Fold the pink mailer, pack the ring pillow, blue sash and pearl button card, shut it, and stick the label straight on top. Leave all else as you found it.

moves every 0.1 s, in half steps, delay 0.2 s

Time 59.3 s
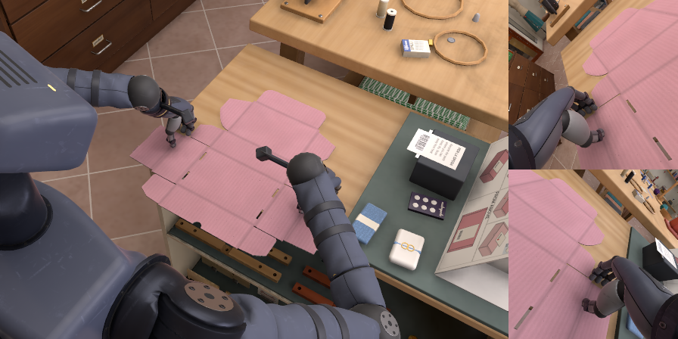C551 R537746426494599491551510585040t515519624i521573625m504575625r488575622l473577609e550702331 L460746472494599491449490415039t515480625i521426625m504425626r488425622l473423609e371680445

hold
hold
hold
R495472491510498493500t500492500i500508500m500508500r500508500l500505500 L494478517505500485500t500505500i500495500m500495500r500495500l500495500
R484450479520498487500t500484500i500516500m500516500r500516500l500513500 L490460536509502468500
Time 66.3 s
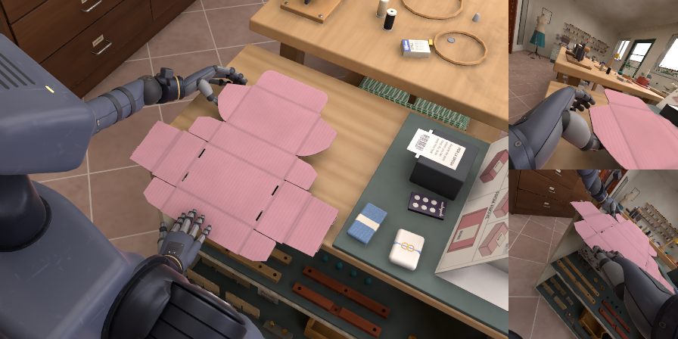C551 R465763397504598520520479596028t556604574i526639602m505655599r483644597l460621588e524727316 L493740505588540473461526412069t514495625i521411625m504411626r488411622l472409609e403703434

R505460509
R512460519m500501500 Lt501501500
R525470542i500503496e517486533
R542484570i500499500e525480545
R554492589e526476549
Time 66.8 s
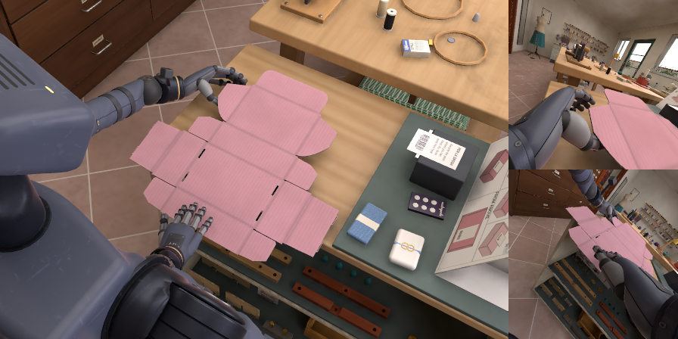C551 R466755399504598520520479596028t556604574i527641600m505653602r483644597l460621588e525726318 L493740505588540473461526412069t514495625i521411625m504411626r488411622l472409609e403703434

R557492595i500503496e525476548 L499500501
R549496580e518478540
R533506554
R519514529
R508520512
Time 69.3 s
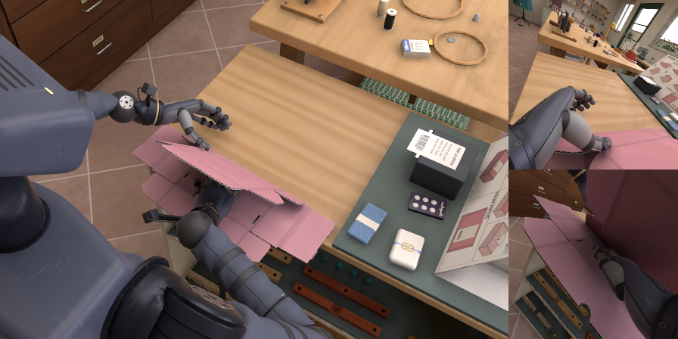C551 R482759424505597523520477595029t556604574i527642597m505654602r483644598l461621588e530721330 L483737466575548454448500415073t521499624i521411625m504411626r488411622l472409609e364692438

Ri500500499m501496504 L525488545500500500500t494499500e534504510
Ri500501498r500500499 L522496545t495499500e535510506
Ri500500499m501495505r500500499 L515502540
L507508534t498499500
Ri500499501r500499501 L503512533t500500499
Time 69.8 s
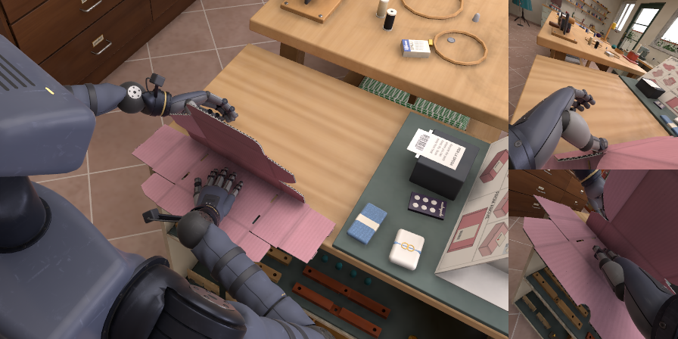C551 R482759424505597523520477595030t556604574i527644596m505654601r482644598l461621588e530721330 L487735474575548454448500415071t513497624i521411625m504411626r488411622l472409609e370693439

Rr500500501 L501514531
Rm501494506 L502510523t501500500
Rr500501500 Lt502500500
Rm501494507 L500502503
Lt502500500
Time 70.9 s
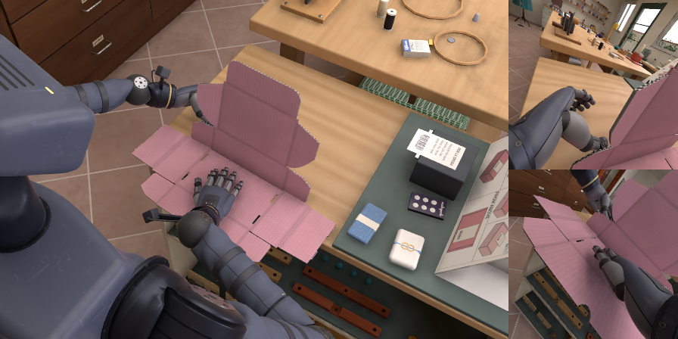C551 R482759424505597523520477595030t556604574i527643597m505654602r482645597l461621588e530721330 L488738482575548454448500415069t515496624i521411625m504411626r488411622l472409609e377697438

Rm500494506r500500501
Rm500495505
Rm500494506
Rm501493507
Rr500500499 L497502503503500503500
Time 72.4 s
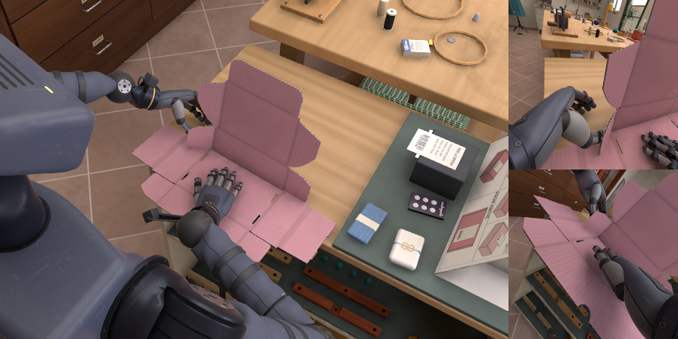C551 R482759424505597523520477595030t556604574i527643597m504654602r482645598l461619590e530721330 L475741475562564455442500419039t515476623i521424625m504420625r488420622l472419609e365684442

L524496467483500475500t498525507m500501501r500507500l500507500
Rr500499501 L524498473492500488500t498526509i500492503m500501502r500504500l500505500
Rm502493507 L525498471496500493500r500507500l500506500
L522498477
Rm502493507 L519500482499500499500t501493499i500504499m500500499r500507500l500507500
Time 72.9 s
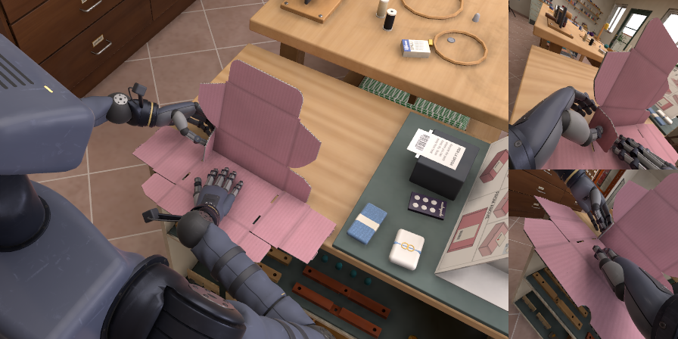C551 R482759424505597523520477595029t556604574i527643597m503653602r482645597l460621588e530721330 L480738466575539446441500419032t514477624i521429625m504429625r488426622l472425609e364701432

L515500489t502484496i500508498m500502499r500505500
L512500492t503470490i500515496m500505498
Rm502493508 L510500491t505462483i499523493m500509497
L510500491t504471486i499521492m500508497
Rm503493508 L510502491t502482491i499520492m500508497r500504500l500504500
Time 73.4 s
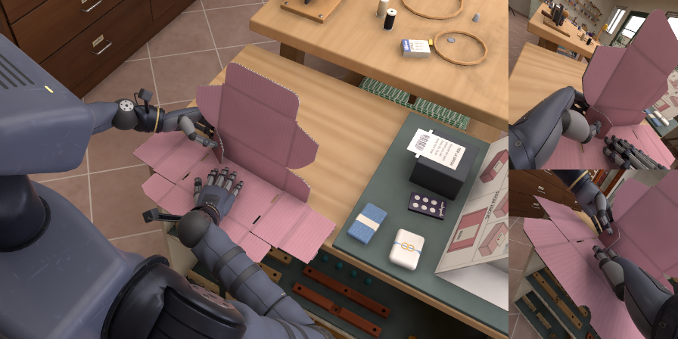C551 R482759425505597523520477595029t556604574i527643597m504654602r482645598l460621588e530721330 L484738462575537446442500419003t516455618i521438623m504435623r488434622l472432609e366702432

Rm503493507 L512502489t502482491i500523491m500507498l500505500
Rm504494506 L513502488i500524491m500508498r500505500
Rm504494506 Lt503480490l500503500
Rm505493507 L504500496t501484492i497518493m501506498
L490498512t499492496i492505497m500501499r500501500l500499500
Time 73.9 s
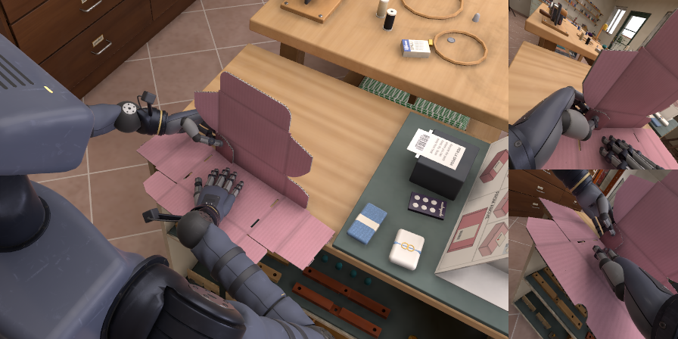C551 R482759424505597523521477595030t556604574i527643597m503654601r482645598l460621588e530721330 L486738460576537446442500419000t517456620i529443623m504440623r488438622l472437609e367703432

L478500526t499496498i493498500l500499500e493496501
Rm503493508 L467504535t500498499i498498500m500499500r500499499l500498500
L464504541t500500499i498498500m500497500r500497500l500497500
L464502535t500502499i499497499m500496500r500495500l500496500
Rm499493507 L468500530i499498499
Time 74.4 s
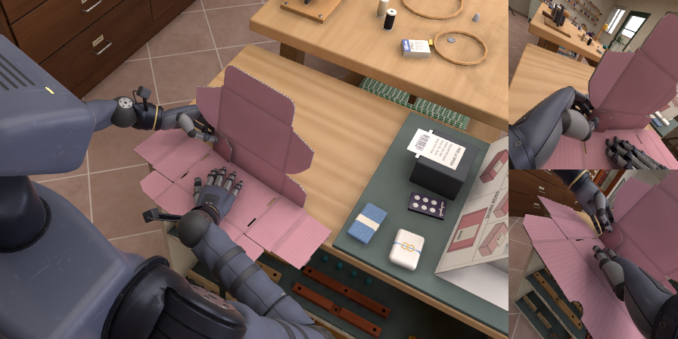C551 R482759425505597522520477595030t556604574i527643597m509654601r482645598l460621588e530721330 L482738465575537446442500419002t515456620i522438624m504439623r488438622l472436609e366702432

Rm498494507 L469500528t500517503i500487500m500488501r500489500l500487500
Rm497493507 L473500527t500526505i500482502m500482502r500488500l500485500
L485500516t500526505i500486502m500485502r500488500l501487500
Rm496494506 L494502505t500517502i500492501r500491499l501493500
Rm496492508 Lt500509501l500496500
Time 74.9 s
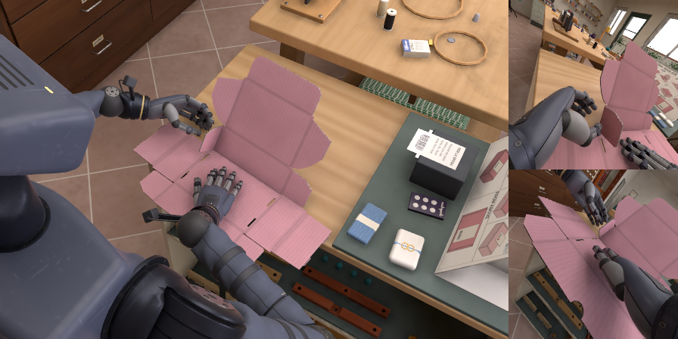C551 R482759424505597523519477595030t556604574i527643597m508654601r482645598l460621588e530721330 L474738473575537446442500419036t515475623i521423625m504423624r487425622l472421609e363702431

Rm495492508 Lm500499500l500498500
Lr500499500
R500502494m495492508 L497496503503498503500t500496500i500504500m500504500r500504500l500504500
R494468481496514501500m495492508l500499500 L473480506522494518500t500489499m500502500
R486434470496524501500e480510513 L447466508537492531500t500497500i500503500m500502500r500503500l500502500
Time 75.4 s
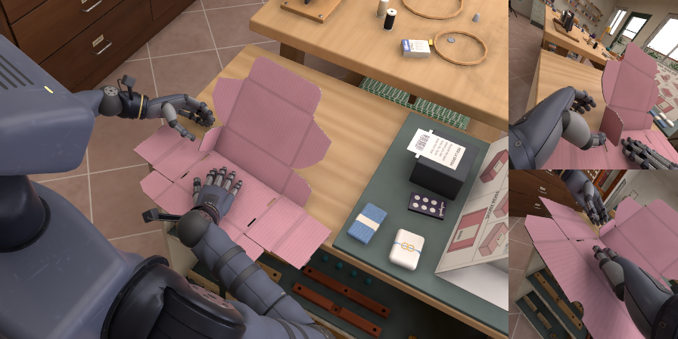C551 R482759425505597522519477595029t556604574i527643597m506653601r482645598l460621588e530721331 L473738473575538446442500419054t515488624i521418625m504419625r487418621l472416609e363702431

R487442477m499499501e488502516 L450468502533492524500t500496500i500505500m500505500r500505500l500504500
R498472491496500498500m502505495l499504495 L472484496519494512500i500505500l500505500
R507490502496492498500m503507494 L486496494511496509500
R508492503499492499500m502505495 L489496494511498509500t501489498i500506499
R506492503499490499500m501502497 L488494492512498508500t500499500i500501500
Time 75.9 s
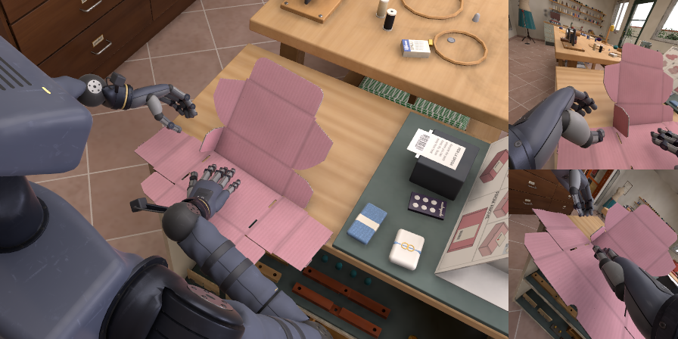C551 R480748420507598519526480594028t556604574i527643597m503651605r482645598l461620589e529721333 L463733474569562464447510416039t515480624i521426626m504426625r487425621l472424609e350684435

R504492502499490499500 L485494492512496508500i500499500
R506492500499492499500m500499500 L485494489511498506500e487468504
R506492500499492499500m500499500 L489494488510500505500e481506485
R507492502499488499500m500503495 L488498487511496506500e477534472
R510492505497486497500 L484498479515494505500
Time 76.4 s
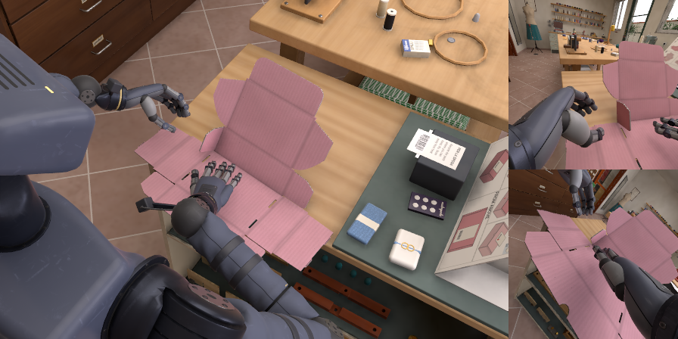C551 R482746421506598519519481596027t556604574i527643597m504649607r482645598l460621588e532719333 L460732472566570471448515416037t515479624i521427625m504426625r487426621l472424609e347675437

R513492505497484497500 L481502471517492504500
R514492506497482497500 L482504468518492502500
R514494506496480498500 L483504467518494502500e474538456
R514494506496480498500 L483504464520494504500e476528459
R515492508497476497500m500499500 L479506457522492504500t500495500i500505500m500504500r500504500l500505500e474534448
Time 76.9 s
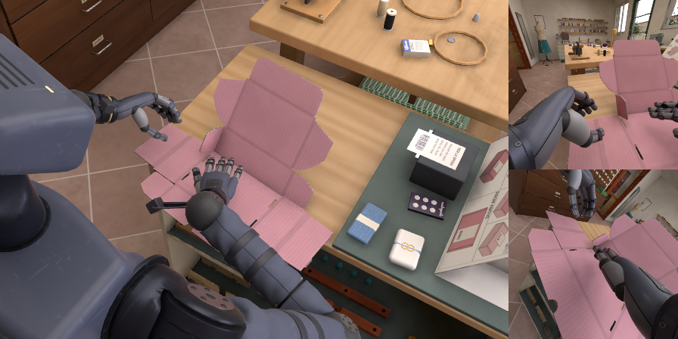C551 R485744422506598517503483598028t556604574i527643597m504650606r482645598l460621588e538714333 L455732466565575486452526416038t515479624i521427625m504426625r487426621l472424609e339686426

R521490511496470496500m500503496 L474508439530490503500e471548426
R525488512495466494500 L469508428535488503500i500505500m500504500r500504500l500505500
R528486513495462494500 L467510422539486505500t500501500i500501500m500499500r500504500
R529486514493458495500 L464512416541486506500t501491498i500505499m500502500
R529486514492456494500l500502497 L465514418541486506500t500496500i500505500m500504500r500504500l500505500e493562338
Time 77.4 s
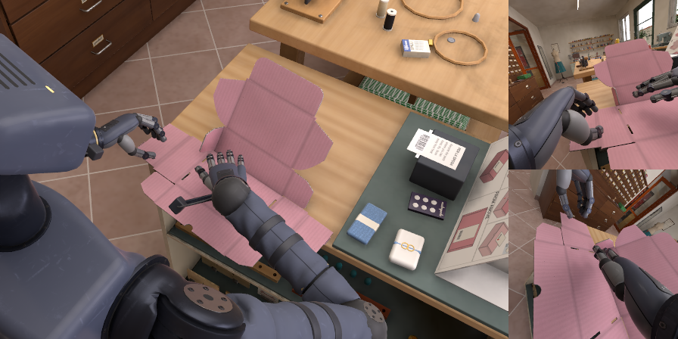C551 R490742425507599514476488596028t556604574i527643597m504650607r482645598l460621588e546705335 L448734452562577512458546422028t515474624i521432625m504430625r488430621l472429609e331697409

R528484513495460494500 L476518427539486505500r500504500l500505500e513556334
R526486511496464496500 L487520436535488503500t499499501i500503500m500504500r500504500l500505500e535550327
R525488512494466497500 L496520442530492500500t500498500i500502500m500504500r500504500e558540320
R521492511494472497500 L505522455521496500500t500499500i500501500m500500501e574528340
R515494508496480496500 L511526468514498501500t501487496i499507498m500503499e560516399
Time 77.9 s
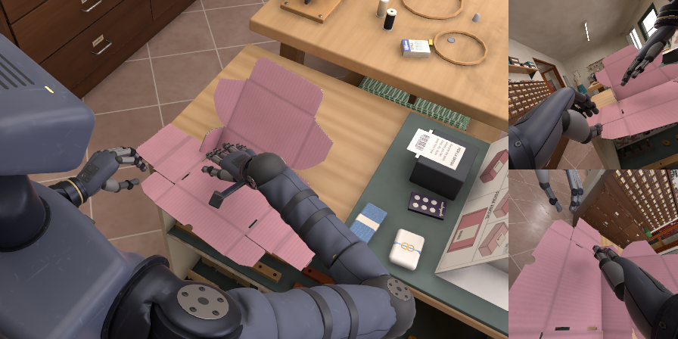C551 R497738428507599511441495581028t556604574i527643597m504650606r482645598l461621588e555691338 L440737434556569546466570437019t515470624i521437625m504434625r488436621l472435609e332713366

R511494506497482497500 L514524474513498499500t500499500i500501500m500502500e524506464
R510494508497482497500 L514520474511500498500t501492498i500504499m500503499e491500517
R511494509497480497500 L514516477512500495500t499506502i500497501m500499501
R510496505497484497500 L518526470516500494500m500501501
R506496503 L532542452524498494500i500497501
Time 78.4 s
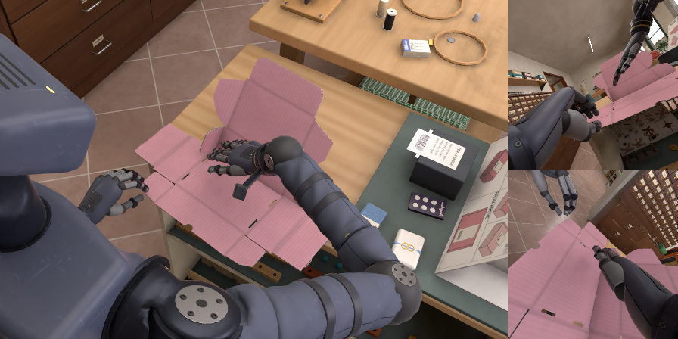C551 R501736430508599510426500568028t556604574i527643597m504650606r482645598l461621588e556685342 L443743426556561556468578446008t516463623i521441624m504438625r488438621l472436609e341716345

L541552435531498493500m500501500
L547554430534498490500
L538544444527498491500
L521522473514500495500
hold
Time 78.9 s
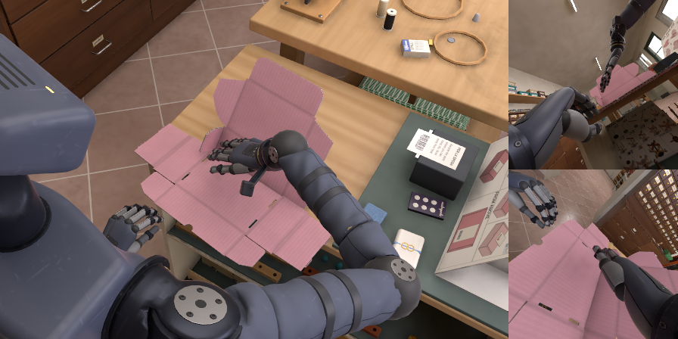C551 R502735431509599509423501564028t556604574i527643597m504650606r482645598l461621588e556684343 L453754411559540570476591468015t515468624i521438625m504438626r488438621l472436609e346722355

hold
L499500501499500501500
hold
hold
Rt502499501i500499502
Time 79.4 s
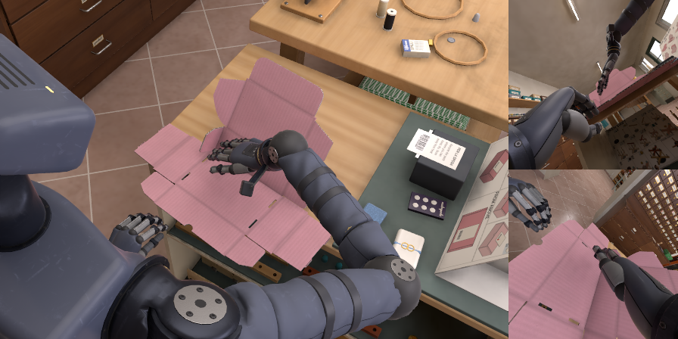C551 R502735431509599509423501564028t556604574i527643597m504650606r482645598l461621588e556684343 L454755409559537572477593471015t515468624i521438625m504438626r488438621l472436609e350725355

Rt517483510i498492509m500498501r500498502
Rt522455528i497482517m500484511r502491509l501501500
Rt503427543i495473521m500470516r503482515l505494506
Rt462410541i496474517m500466514r504474518l508489511
Rt444427526m500473507r504472515l509486512
Rt452458508i499488506m500485503r502479509
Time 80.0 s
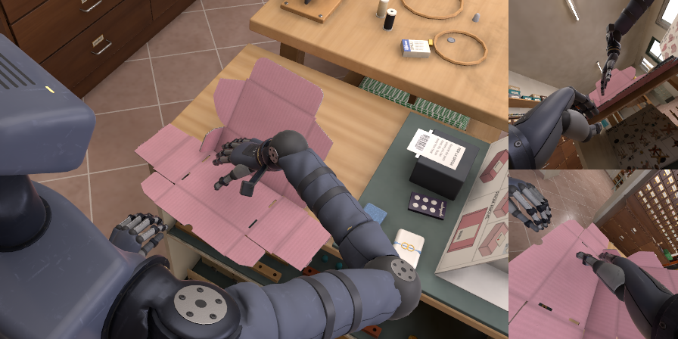C551 R502735431509599509423501564050t577566599i524627613m504634618r484636606l462620589e556684343 L454755409559537572476593471015t515468624i521438625m504438626r488438621l472436609e350725355

Rt475477498r501489504
Rt490489497l501497502
Rt495493498m500499500
hold
hold
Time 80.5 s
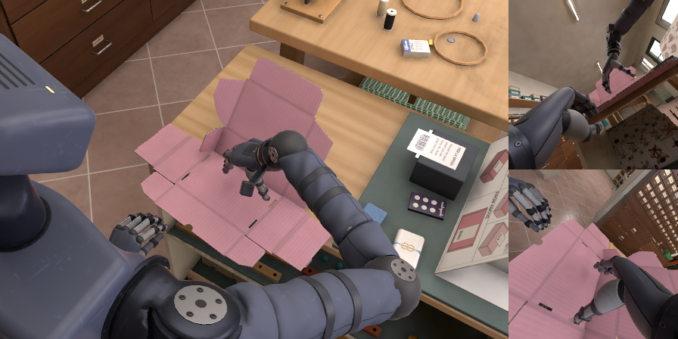C551 R502735431509599509423501564096t517489624i521606624m504607626r487607621l471605602e556684343 L454755409559537572476593471015t515468624i521438625m504438626r488438621l472436609e350725355

R499530499t500502500i500496501r500495500l501496502
R497556500t500512503i500491503m500497500
R497544500t500505502i500497501r500497500l500498501 Le496500520
R500514500500498500500t500511503i500494501r500499500l500499501 Le491502543
Rt500519503i500490502m500495501 Le492502556
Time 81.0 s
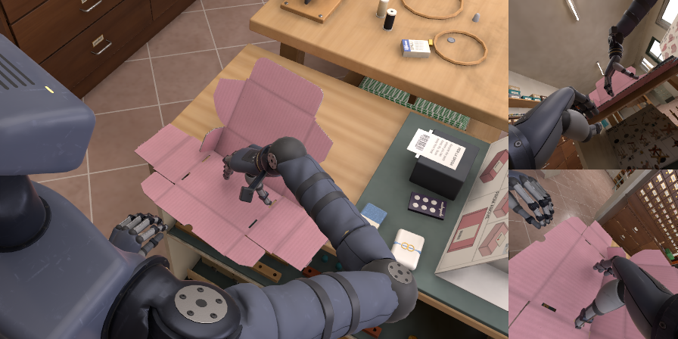C551 R502743431509599509423501564095t515493624i521600626m504605625r487603621l472601604e554688343 L454755409559537572477593471015t515468624i521438625m504438626r488438621l472436609e349725357

Rt499500500i500501500m500499500 Le493502558
Rt500505500i500499500m500497500 Le497500559
R500504500t500486497i500507498m500500499 L507504502e506504548
R500514500 L522514507e523512525
R500520500i500505499 L536516519
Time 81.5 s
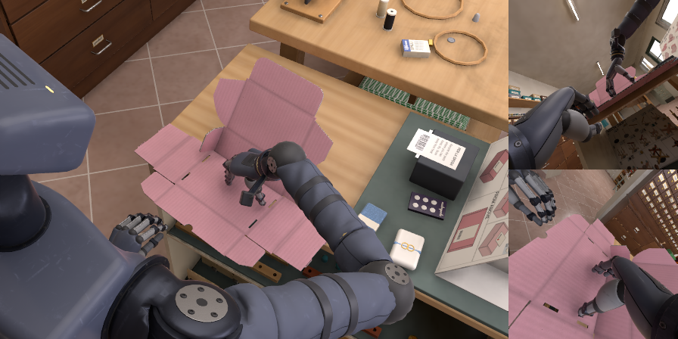C551 R502743431509599509422501563082t515502627i521597627m504601626r487602621l472601604e554688343 L454755409559537572477593471015t515468624i521438625m504438626r488438621l472436609e348725369

R500520500 L541508536
R500516500 L534492537
L515468519
L505448509493500507500
L505436512479498516500m500495501
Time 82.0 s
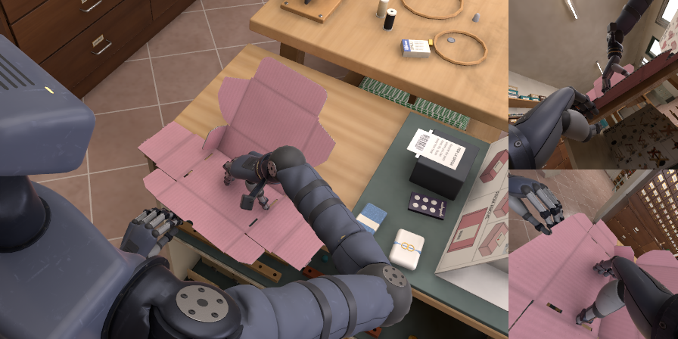C551 R502746431508599510422500563094t515492624i520602625m503601625r487602621l472601604e553689343 L462757415559537572477593471013t515468624i521438625m504441624r488438621l472436609e355728375

R500516494496500498500i502499500m501500501 L512436516472498523500
L516448521471500524500m500492502e498500448
Rm501500501 L519456523472502523500m500491503e518508446
Ri503498500 L519462526472500523500m500491503e531514474
L521470529471500524500m500492503
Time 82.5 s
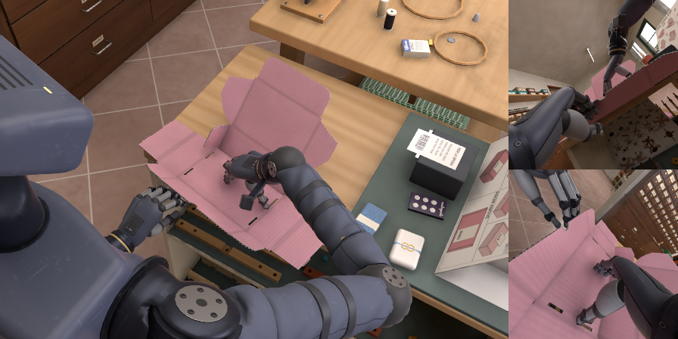C551 R502746431508599511423499564095t514492624i520602625m503601625r487602621l472601604e554690342 L464744418551558563464581454013t515468624i521438625m504442624r488438621l472436609e351727367

R500514497m502500501 L526478531469502526500m500492502
Rt502500500i501498501 L527484532466502528500
L532492538460500534500m499495502
Rt502500500 L535500541454500539500
Ri500499501m502500501 L531506537457502536500m499498501
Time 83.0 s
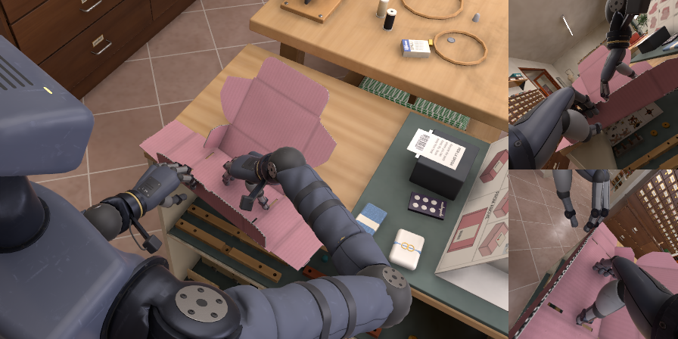C551 R502746431508599511423499564094t514492624i522601625m503601625r487602621l472601604e553690342 L470736425536583543448556435016t515468624i521438625m504436626r488438621l472436609e363732374

L524510529465502530500
L512510516479500516500m500501500
Ri499499500m502500500 L499506501497500503500
L478504479521498484500m501502500e438502468
L464504460538498471500m501503499e390500433
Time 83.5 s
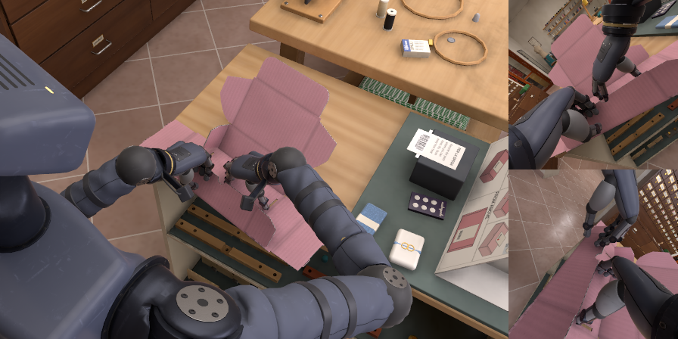C551 R502746431507599511423499564094t515492624i522601626m504602626r487602621l472601604e554690342 L476736432512598514438519424017t515468624i521438625m503434627r488438621l472436609e386733391

Rt501500500i499499500 L460508453541500468500m501503499e382490415
L464514455537500469500m500502499e398482406
Rm502499501 L469520460531500474500e422478397
L476522465525502480500
L487516480
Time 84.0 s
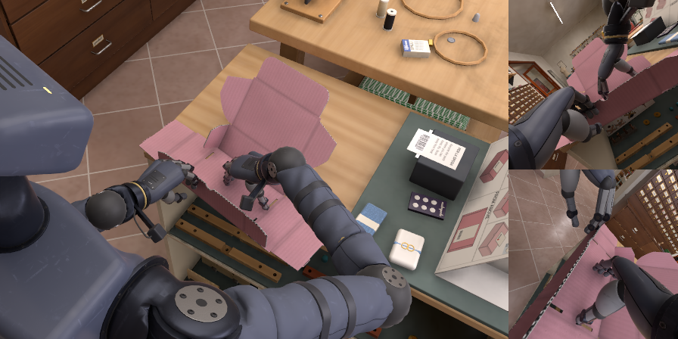C551 R502746431507599511423499563094t515492624i521601625m504602625r487602621l472601604e553690342 L468737423535583543448556435015t515468624i521438625m504438625r488438621l472436609e359731368

L496508493
hold
Ri499500500 L500502500500500500500
hold
Rt501501500
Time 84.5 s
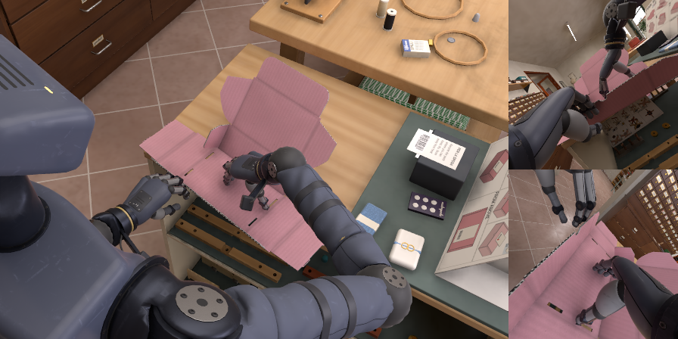C551 R502746431507599511423499563094t515492624i521601625m504602625r487602621l472601604e553690342 L465739420541577549451564440015t515468624i521438625m504439625r488438621l472436609e356729362

L493502507499500499500
L459510532493504495500
Rt501502500 L427516559488508492500
Rt501503501i500499500 L417520573485508489500
Rt501504501 L427524577485504489500
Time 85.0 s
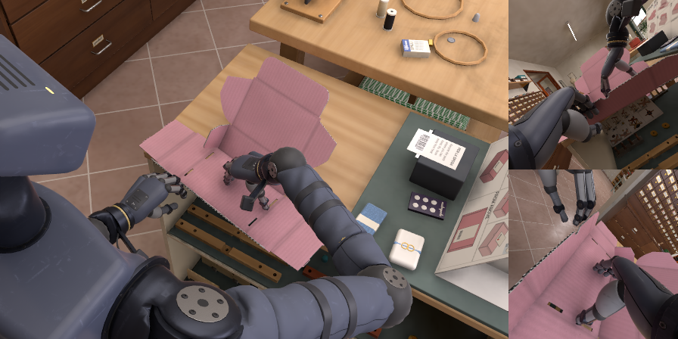C551 R502746431507599511423499563094t515493624i520601625m504602625r487602621l472601604e553690342 L462740422542577548452564440015t515468624i521438625m504439625r488438621l472436609e351727364

Ri501500500 L450524576489502491500e460466545
L477520573492500494500t500505500i500495500m500495500r500495500l500495500e484482550
L511512566490500501500i500494500m500494500r500494500l500494500e508494577
L537504555485502511500i500496500m500494500r500495500l500496500e521490611
L542492537475506523500t500510500i500489500m500489500r500490500l500490500e522464645
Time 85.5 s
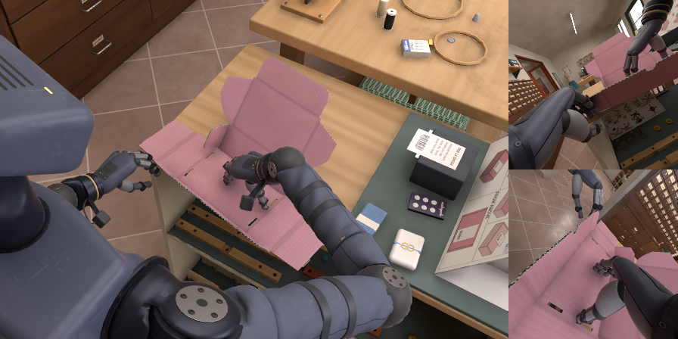C551 R502746431508599511423499564093t515494624i521601625m504602625r487602621l472601604e553690342 L446746441551578536454560435016t515469624i521437625m504438625r488437621l472435609e336716379

Rm502498501 L536482521465508532500t500504500i500493500m500496500r500496500l500496500
Rm502498500 L532476506460510536500t500511500i500484500m500490500r500490500l500489500
L537474490462510535500i500486499r500493500
L544476476469508528500i500487499
L548480467478506520500i500492499
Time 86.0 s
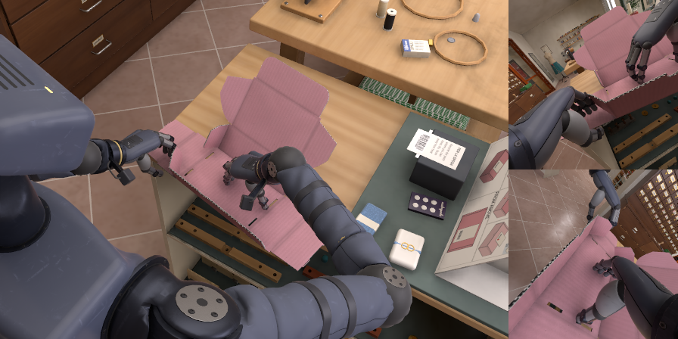C551 R502746431508599511423499564093t516494624i521601625m504602625r487602621l472601604e554690342 L455744449534593513441531426037t514479624i521426625m504427625r487427621l472425610e344708413

Rm501498501 L545488467488504511500i501497500m500499500
L538494471t501495500i501504501m500505500r500505500l501504500
Rt500503501 L523498481t501499500i500512501
L512498489497500500500i500512501
L506498495t501490499i500503500m500500499r500501500
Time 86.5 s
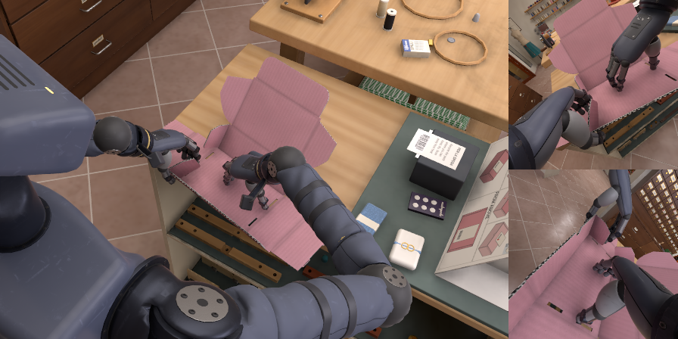C551 R502746431508599510423499564093t515494624i521601625m505602625r487602621l472601604e553690343 L466740440518598495434509425049t515484624i521416625m504423625r487423621l472420610e362711422

L507500496499500501500t502471493i500506499m500504499r500499500
Rm500498501 L506500495t504457484i500514497m500508497
L507498496499500501500i500519496m500509498
L509496498t505472487i499523493m500513497r500502500l500503500
L509494498t502486495i499519494m500511498r500510500l500510500
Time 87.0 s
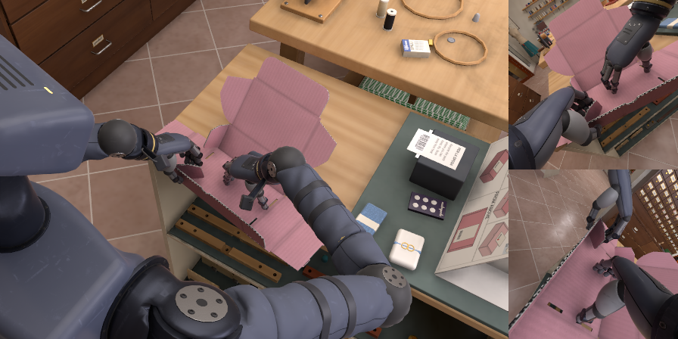C551 R502746431508599510423499564093t515494625i521601625m504602625r487602621l472601604e553690343 L467740438517598494434507425022t514465621i521427625m504429624r487425621l473422610e363711422

Rm502497501 L507494496499502501500t502487496i499520493m500510498r500511500l500511500
L509494495t503485494i500520493m501510498r500510500l500509500
Rm502498501 Lt504482492i501520492m501510497r500506500l500506500
L504498499t503486494i501514495m501507498r500502500l500502500
L494500508t500495498i500504499m500501499r500498500l500498500
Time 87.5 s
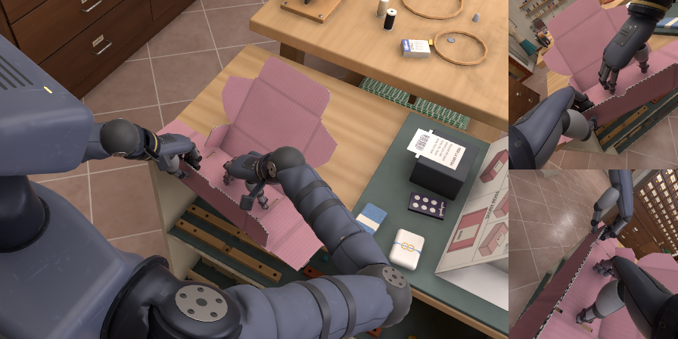C551 R502746431508599511423499564092t515494625i521601625m503601625r487602621l472601604e554690342 L468739437516598493434505425001t515454618i519437624m504439623r487435621l473433610e365712423

Rm502500501 L484500515t499499499i498500499m499499499r500496500
L475502526t499501499i499499499m499498499r500495500l500496500
L467504533500498500500t498502499i499497499m499497499r500495500l500495500
Rt501501500i500499501 L466502537t499502499i499496500m500496500r500495500l500495500e462472505
L466500537t498514502i500489501m500490501r500491500l500490500
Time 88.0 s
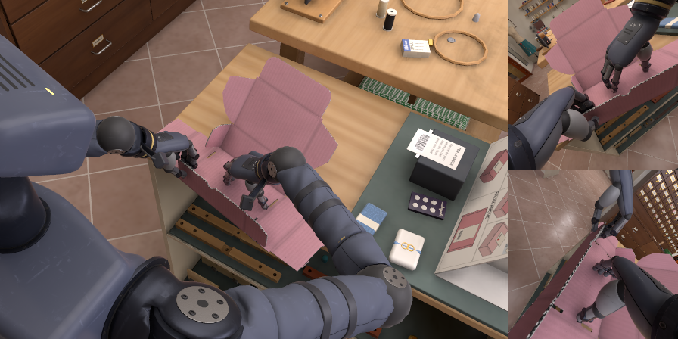C551 R502746431508599510423499564091t515495625i521601625m504601626r487602621l472601604e553690343 L466739439516598492433505426004t516456619i520436623m504438623r487434621l473433610e362710423

L466500537t499523504i501487502m500488502r500492500l500491500
Rm502500500 L469502531t500523505i502491502r500494500
L482502519t501514503i501498501m501494501
L494502505i501501500r500499500
Lt500502500
